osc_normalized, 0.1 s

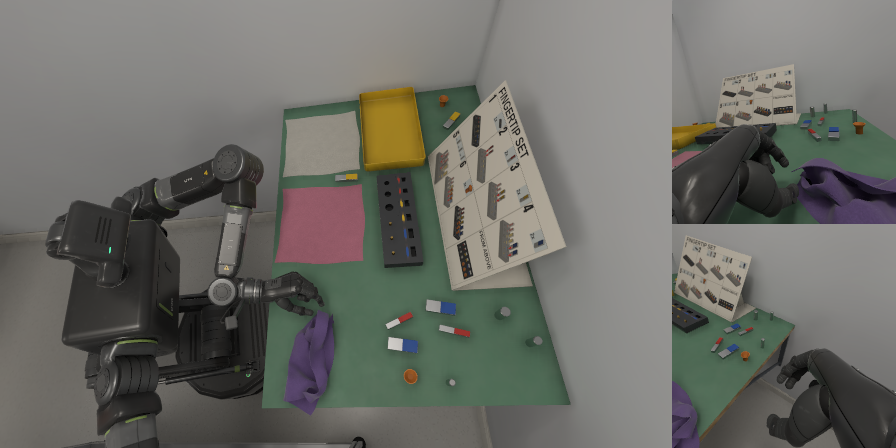R 526 -500 203, 0 42 -91, 100 0 -1, 42, tips 15 18 124, 24 75 125, 7 75 125, -10 40 66, -22 39 60. L 507 -139 38, 54 -43 -72, -84 -27 -47, 13, tips 15 -26 124, 15 -66 125, 6 -43 74, -10 -41 66, -22 -39 60. Base. Camera 641 -347 846, -4 46 -89, 97 -20 -14

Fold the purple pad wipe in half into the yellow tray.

[0.000, 0.000, 0.000, 0.000, 0.000, 0.000, 0.14, 0.000, 0.000, 0.000, 0.000, 0.000, 0.000, 0.000, 0.000, 0.000, 0.000, 0.000, 0.000, 0.000, 0.000, 0.000, 0.008, -0.017, 0.015, 0.011, 0.012, 0.000, 0.82, -0.006, 0.013, 0.006, -0.006, -0.018, 0.006, -0.006, 0.000, 0.012, 0.000, 0.006, 0.006, 0.000, 0.000, 0.000, 0.000, 0.000, 0.000]
